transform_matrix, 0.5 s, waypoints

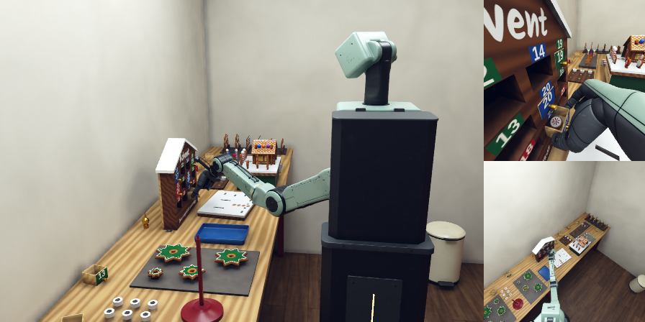R 610 702 952, -5 60 -80, 100 8 -1, 34, tips 19 20 149, 20 91 150, 8 54 76, -13 52 68. Base. Camera -1126 131 1611, 94 19 -28, 19 -98 -2
matrix: -0.058 0.997 -0.050 0.610 0.800 0.076 0.596 0.702 0.598 -0.006 -0.802 0.952; gripper: 0.034; thumb: 0.019 0.020 0.149; index: 0.020 0.091 0.150; middle: 0.008 0.054 0.076; ring: -0.013 0.052 0.068
base: 0.000 0.000 0.000

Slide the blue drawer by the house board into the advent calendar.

matrix: -0.035 0.999 -0.030 0.608 0.803 0.046 0.594 0.712 0.594 -0.004 -0.804 0.953; gripper: 0.019; thumb: 0.021 0.038 0.146; index: 0.022 0.075 0.147
base: 0.000 0.000 -0.001
